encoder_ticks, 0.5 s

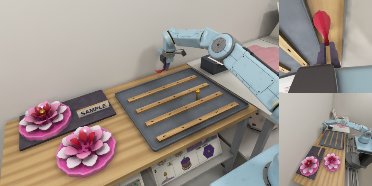R joints 13 73 36 37 -58 78 -105, 811 -44 57, 19 2 -98, 98 2 19, 10. Torso joints 530. Base. Camera -26 505 615, 74 -32 -59, -45 -89 -8
2201,2880,2463,2468,1383,2933,855,10,530,0,0,2048

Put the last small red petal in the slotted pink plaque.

2218,2851,2502,2524,1346,2904,861,8,530,0,0,2048
